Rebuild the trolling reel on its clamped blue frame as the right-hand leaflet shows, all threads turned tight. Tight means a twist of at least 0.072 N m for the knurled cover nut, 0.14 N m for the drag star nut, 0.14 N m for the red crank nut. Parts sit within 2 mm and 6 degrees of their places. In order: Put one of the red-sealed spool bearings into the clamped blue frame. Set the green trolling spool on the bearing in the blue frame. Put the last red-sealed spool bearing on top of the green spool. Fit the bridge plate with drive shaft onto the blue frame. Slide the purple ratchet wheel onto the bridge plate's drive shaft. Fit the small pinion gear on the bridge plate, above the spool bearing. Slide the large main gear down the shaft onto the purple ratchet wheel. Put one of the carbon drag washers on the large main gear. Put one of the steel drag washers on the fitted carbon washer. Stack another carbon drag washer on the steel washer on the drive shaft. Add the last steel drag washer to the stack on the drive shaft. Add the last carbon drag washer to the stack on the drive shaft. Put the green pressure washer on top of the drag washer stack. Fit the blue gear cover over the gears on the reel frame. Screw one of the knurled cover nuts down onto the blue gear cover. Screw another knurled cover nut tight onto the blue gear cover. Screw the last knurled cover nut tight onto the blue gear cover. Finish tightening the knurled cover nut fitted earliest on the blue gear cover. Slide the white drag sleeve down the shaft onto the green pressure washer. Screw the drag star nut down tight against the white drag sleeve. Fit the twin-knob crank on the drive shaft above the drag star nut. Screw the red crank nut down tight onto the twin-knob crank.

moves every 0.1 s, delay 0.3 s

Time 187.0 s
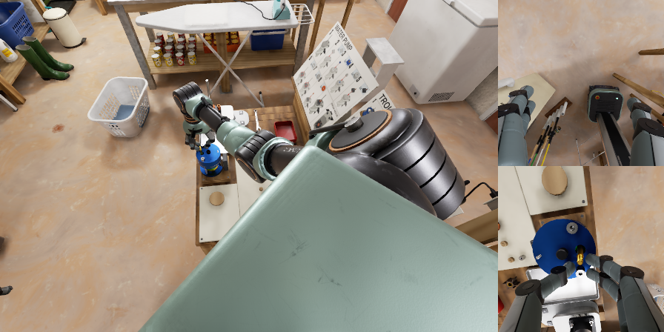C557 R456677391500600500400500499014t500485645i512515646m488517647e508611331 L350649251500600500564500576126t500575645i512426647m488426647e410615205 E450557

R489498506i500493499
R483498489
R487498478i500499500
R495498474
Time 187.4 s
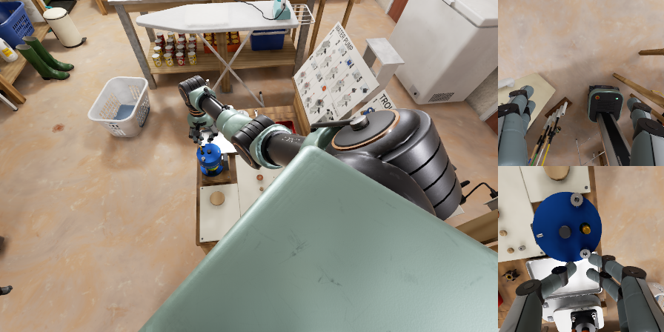C557 R455678397500600499400500500013t500485645i512516647m488515647e504604335 L350649250500600500564500576126t500575645i512426647m488426647e410615204 E450557

R506499478
R512499488t500506499
R517499508t500506499
R515500519t500502500
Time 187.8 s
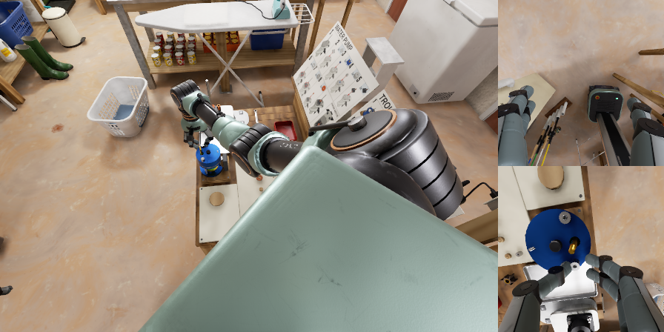C557 R453678389500600500400500500017t500481646i512514647m488515647e505610329 L350649250500600500564500576126t500575645i512426647m488426647e410615204 E450557

R505499519
R494499514t500499500
R493499508i500495498
R495499502500497500500
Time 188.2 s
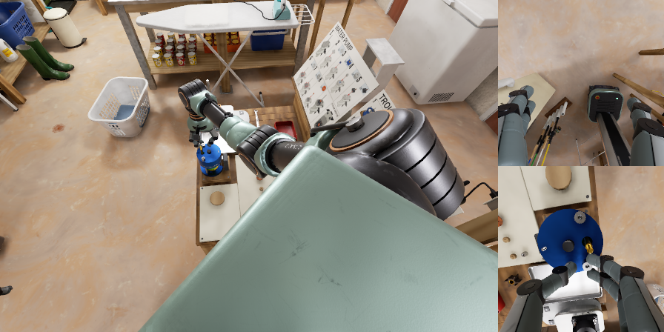C557 R457678395500600499400500499014t500485646i512519648m488515647e507608333 L350649251500600500564500576126t500575645i512426647m488426647e410615205 E450557

R497498496501482500500
R497498491501465500500
R499499488500456500500
R500500490500457500500
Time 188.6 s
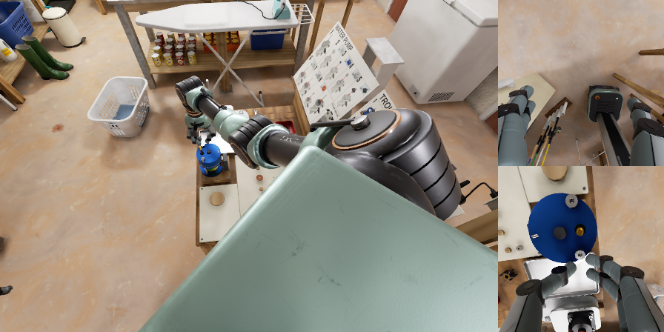C557 R455678396500600500401500490013t500485645i512514646m488515647e504604334 L350649250500600500564500576126t500575645i512426647m488426647e410615204 E450557

R501500494500472500500
hold
hold
hold
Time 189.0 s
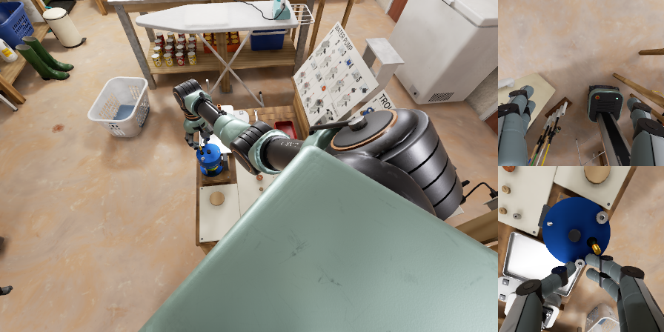C557 R454678393500600500421500438013t500485645i512514646m488515647e505607332 L350649250500600500564500576126t500575645i512426647m488426647e410615205 E450557

R503499500t500504500i500497500m500495500
R504499501t500505500i500496500
Rt500505500m500495500
Rt500505500i500501500m500494500
Rt500499500m500494500
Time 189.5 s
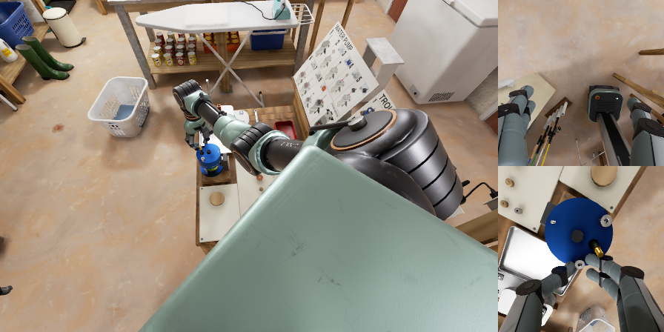C557 R454678393500600500421500438009t500487645i512513646m488513647e505607332 L350649250500600500564500576126t500575645i512426647m488426647e410615205 E450557

Rt500501499i500498499m500499499
R501499499t500508496i500491497m500495497
Rt500517492i500485494m500490494
R501499499500501501500t500521489i500481492m500486493
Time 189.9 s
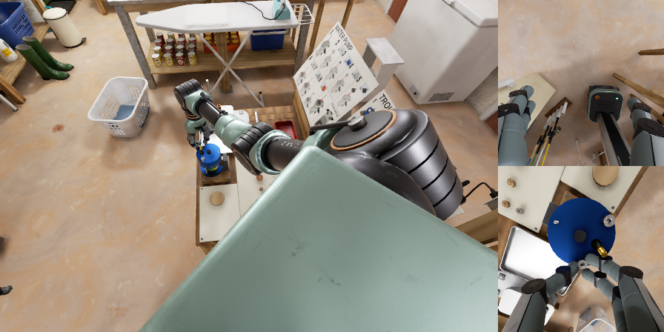C557 R455678393500600500421500438004t500489646i512515647m488506647e505607332 L350649250500600500564500576126t500575645i512426647m488426647e410615205 E450557

R502498499500507501500
R502498499500514500500i500481492m500492496
R502498498500519500500t500518490
R501498498500520500500
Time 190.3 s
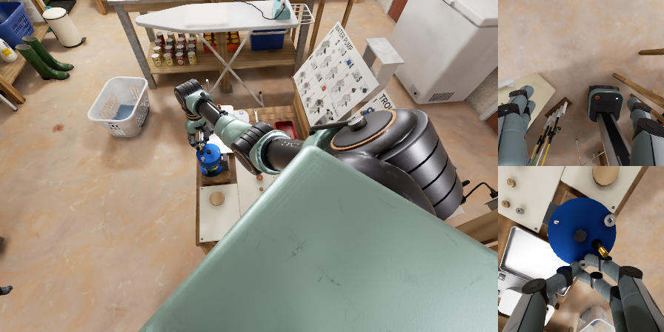C557 R455678393500600500420500440000t500492644i512513646m488499643e506608332 L350649250500600500564500576126t500575645i512426647m488426647e410615204 E450557

R502498498500519500500
R502498498500519500500
R502498498500519500500
R501498498500519500500
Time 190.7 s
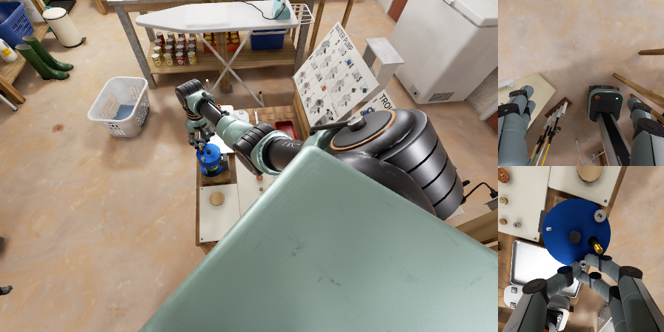C557 R455678393500600500406500466000t500493644i512513646m488499643e506608332 L350649250500600500564500576126t500575645i512426647m488426647e410615204 E450557

R501498498500519500500
R501498498500519500500
R501498498500519500500
R501498498500519500500
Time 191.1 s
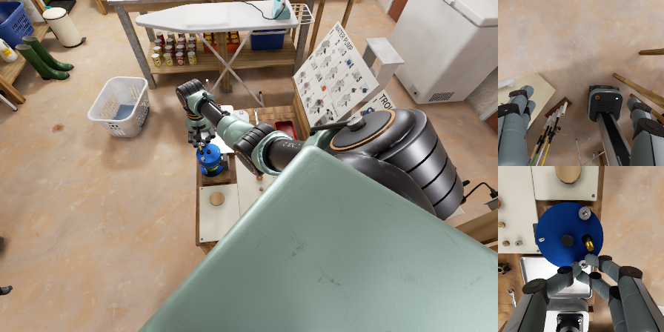C557 R456678393500600500400500493000t500493644i512513646m488499643e506608332 L350649250500600500564500576126t500575645i512426647m488426647e410615204 E450557

R501498498501519500500
R501498498501519500500
R501498498500515500500
R501498498500509500500
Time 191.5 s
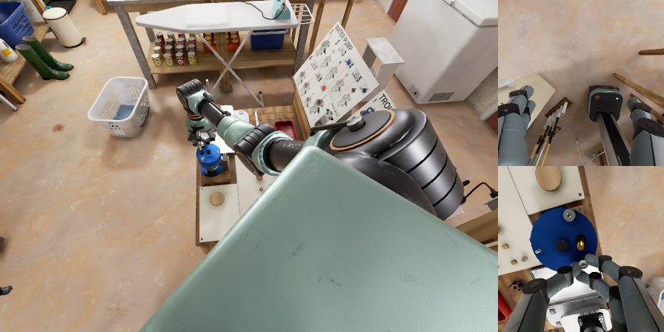C557 R456678393499600500401500517000t500493644i512513646m488499643e507609332 L350649250500600500564500576126t500575645i512426647m488426647e410615204 E450557

R501498499500507500500i500480491
R501498499500507500500
R501498499500506500500
R500498498500505500500
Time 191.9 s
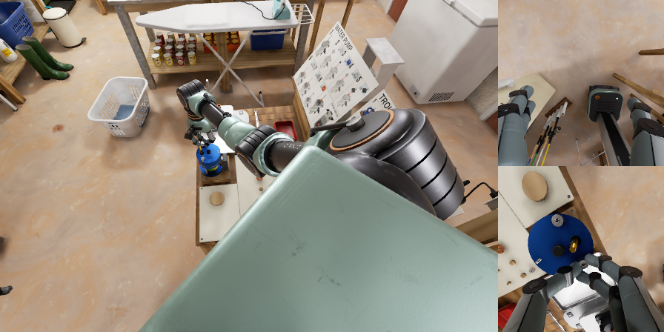C557 R456678393500600500406499535000t500493644i512513646m488499643e507609331 L350649250500600500564500576126t500575645i512426647m488426647e410615204 E450557

R500498499500504500500
hold
hold
Rt500513493i500484493m500495497
